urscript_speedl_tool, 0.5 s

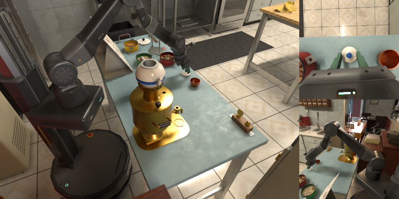R 205 685 1015, 34 93 17, 45 0 -89, 45. Camera 722, -3 68 74, 100 4 0

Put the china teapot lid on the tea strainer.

speedl(in_tool([0.002, 0.000, -0.005, 0.00, 0.00, 0.00]), a=5)
rq_move(238)
